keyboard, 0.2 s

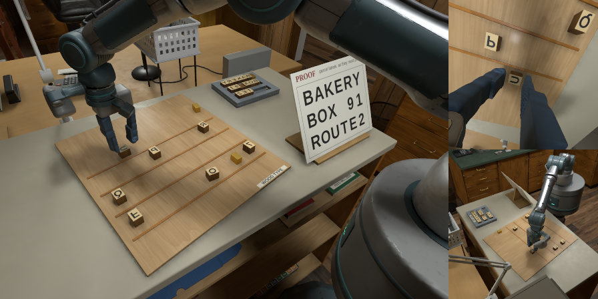R -261 456 531, 0 100 0, -73 0 -69, 33. Base. Camera 514, 2 66 75, 100 -3 0

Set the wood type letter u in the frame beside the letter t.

> a1 f11 e1
